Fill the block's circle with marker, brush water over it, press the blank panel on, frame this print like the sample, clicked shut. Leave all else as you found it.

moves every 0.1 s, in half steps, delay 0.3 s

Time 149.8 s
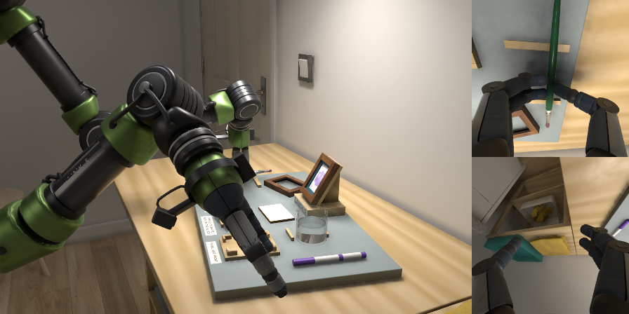C518 R506572370549587494487514598092t500445645i512554646m488554646e405576384 L500607541499600500486500599006t500512629i512489630m488489630e420565503

L498510501
hold
hold
hold
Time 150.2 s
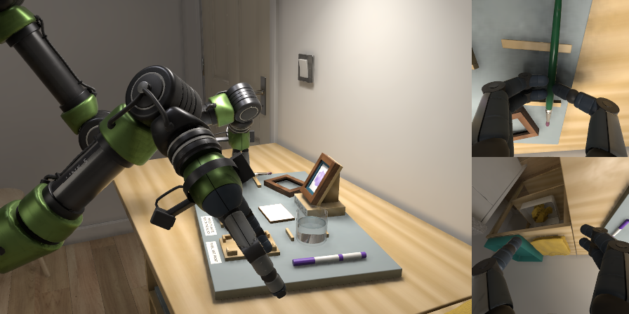C518 R505572370550587494487514598092t500445645i512554646m488554646e405576384 L500608541499600500485500599005t500511628i512489630m488489630e420565503

Lt500499500i500502499m500501499
Lt500500499i500501500m500501500
Lt500502500i500499500m500499500
Lt500503500i500497500m500497500
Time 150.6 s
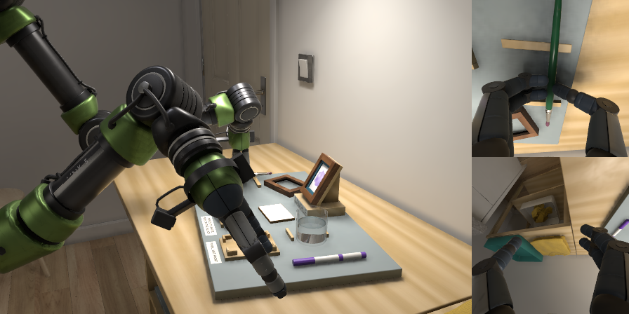C518 R505573370549587494487514598092t500445645i512554646m488554646e405576384 L500608541499600500485500599005t500511628i512489630m488489630e420565503

Lt500503501i500496500
Lm500497500
hold
Lt500501500m500499500
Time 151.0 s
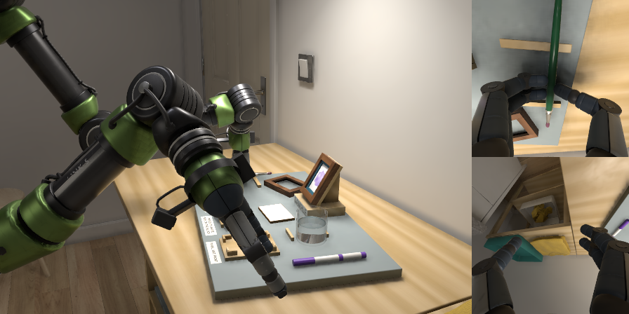C518 R506573370549587494487514598092t500445645i512554646m488554646e405576384 L500609541499600500485500599009t500514628i512488630m488488630e420565503

hold
Li500500501
Lt500501501m500500501
Lm500499501
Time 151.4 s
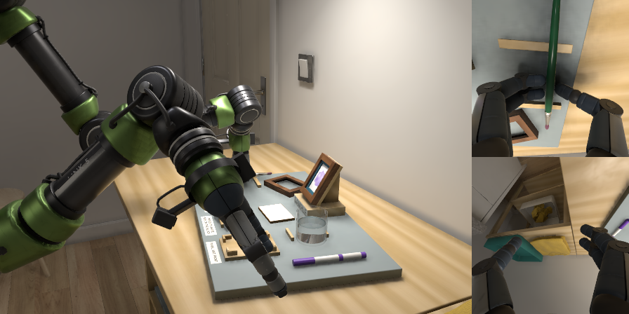C518 R506572370549587494487514598092t500445645i512554646m488554646e405576384 L500609541499600500485500599013t500515628i512485630m488485630e420566503

hold
hold
R500502524497490503500t500509500i500491500m500491500 Lt500509500i500491500m500492500
R504506549495480504500t500512497i500488497m500488497 Lt500517501i500483501m500483501
